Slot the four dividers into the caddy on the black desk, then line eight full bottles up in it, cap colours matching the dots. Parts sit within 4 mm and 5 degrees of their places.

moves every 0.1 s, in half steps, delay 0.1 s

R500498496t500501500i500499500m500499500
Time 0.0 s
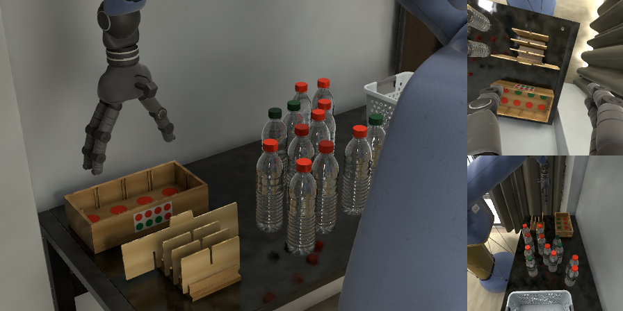C528 R446654545500600499426500432153t500408677i515590678m485590678e541540594

R506500497500498500500t500509500i500491500m500491500
R515500494500492502500t500512500i500488500m500488500
R523502493498488504500t500511499i500489499m500489499
R529502491498486504500t500508499i500490499m500490499
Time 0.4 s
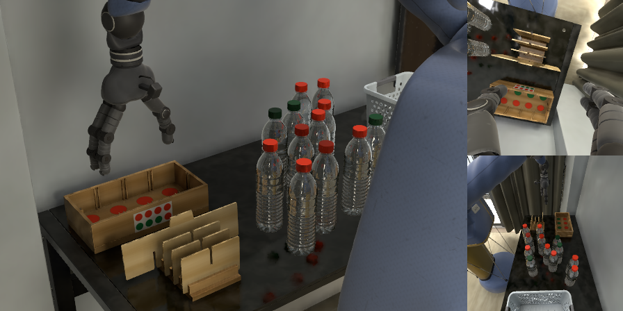C528 R448654545499600499429499429139t500418677i515580679m485580679e542540595

R538506489498482504500t500507500i500489500m500489500
R548508486498476502500t500506500i500488500m500488500
R552512484496472501500t500506500i500488500m500488500
R552512486496470501500t500507500i500488500m500488500e533502526
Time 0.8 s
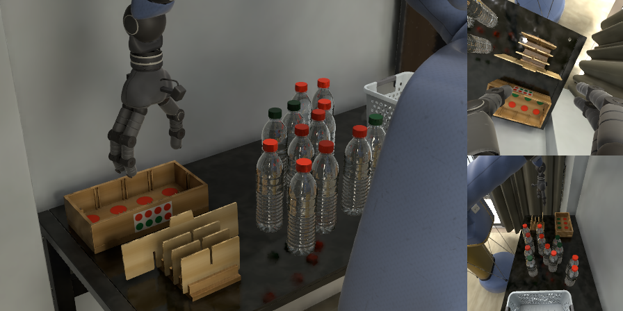C528 R457656543497600497441496420117t500427677i515566678m485566678e548540601

R550514486498468500500t500508500i500488500m500488500e528498520
R546514486498466500500t500508500i500488500m500488500e522500517
R542516487498466500500t500509500i500488500m500488500
R538516489500466500500t500509500i500488500m500488500
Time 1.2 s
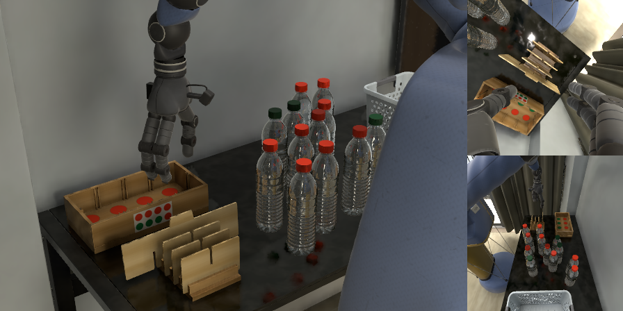C528 R467659540497600494462494408094t500436677i515552678m485552678e555540605

R535520490500466500500t500510500i500488500m500488500
R533522490500466498500t500510500i500488500m500488500
R531524490500466498500t500510500i500488500m500488500
R526526489500466498500t500511500i500488500m500488500e501506506
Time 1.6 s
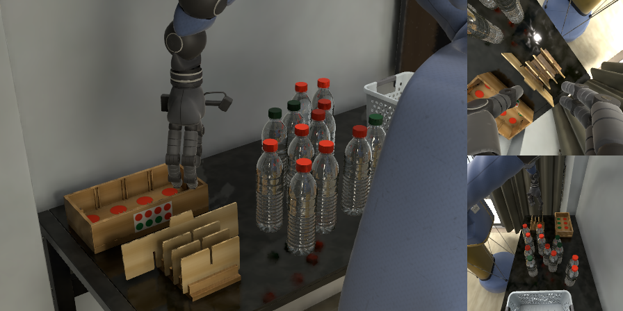C528 R475664539499600494487494401068t500448677i515538678m485538678e557540608

R525530491500468500500t500512500i500488500m500488500e500506504
R523530491500468500500t500512500i500488500m500488500e499508506
R523534491500466500500t500512500i500495500m500495500e495514505
R525538491500466498500t500512500i500495500m500495500e493516505
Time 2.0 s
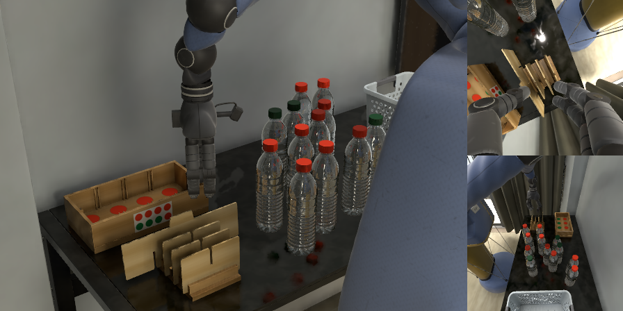C528 R480671537501600494512494401040t500462677i515524678m485524678e557541608

R525540493500466500500t500513500i500496500m500496500e493518507
R525540491500468500500t500505500i500499500m500499500
R525542491500470500500t500508497i500492498m500492498
R525540491500470500500t500504500i500499500m500499500
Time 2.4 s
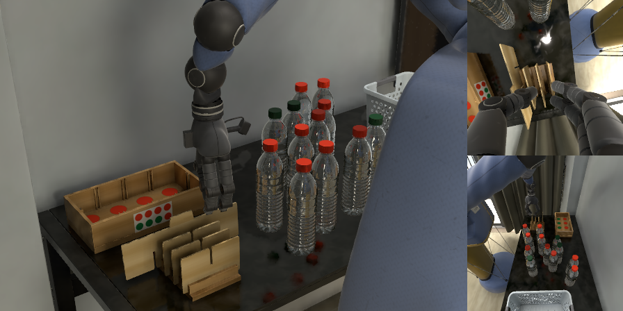C528 R486680536502600494536493407025t500474677i515521678m485521678e555544609

R523534493500474500500t500508498i500494498m500494498
R517528494500480500500t500515495i500489496m500489496
R515522494500484500500t500501500i500500501m500500501
R511516493502486500500t500496502i500505502m500505502e492504497
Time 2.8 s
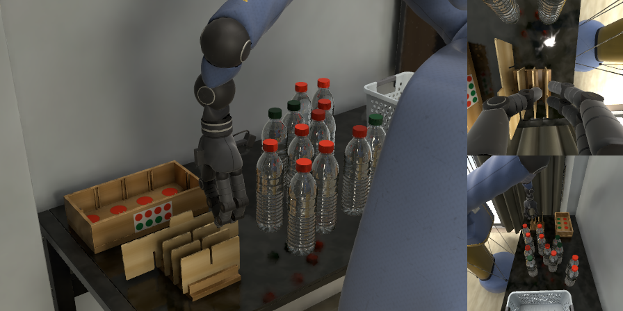C528 R490688535503600494552493415004t500486673i515512675m485512675e553548610

R507508495502490500500e495500495
Re500502502
hold
Ri500499500m500499500
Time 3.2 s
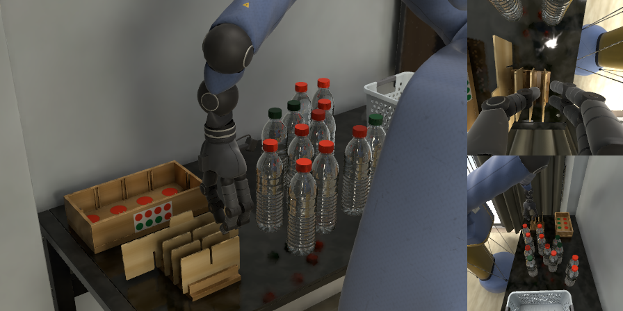C528 R491689535503600495557494418017t500479676i515519678m485519678e552548609

Rt500501500
Rt500507498i500494498m500494498
Rt500503499i500498499m500498499
Rt500507497i500494498m500494498
Rt500498501i500502501m500502501
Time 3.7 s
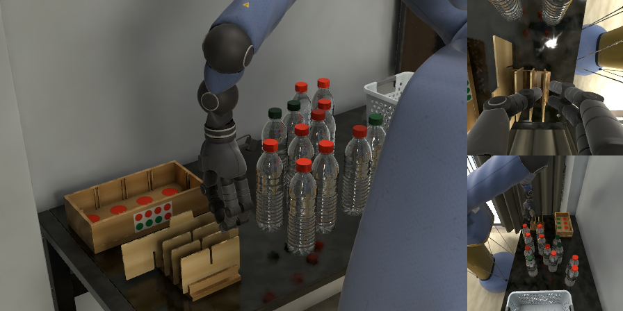C528 R491689535503600495557494418009t500483675i515515677m485515677e552548609

Rt500497502
hold
Ri500502501m500502501
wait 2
R500498496
R501498494
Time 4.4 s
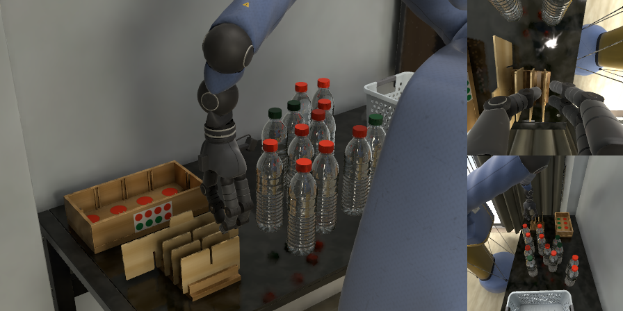C528 R491689535503600495557494418014t500481677i515517678m485517678e552548609

hold
hold
R500500498
R506512499
R510526497498500498500
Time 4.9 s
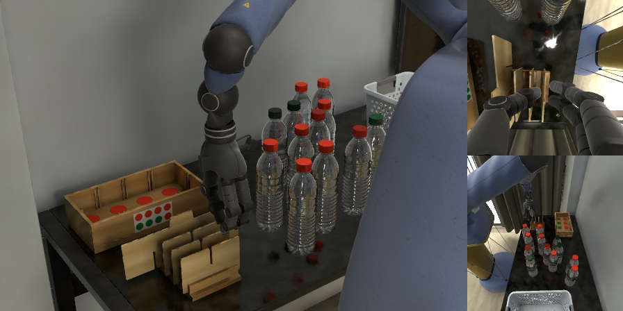C528 R491689534503600495557494418014t500481677i515517678m485517678e552548609

R508540497
R502544498500500500500t500504500i500496500m500496500e483532506
R500540498t500505500i500495500m500495500e485526504
R498528498t500505500i500495500m500495500
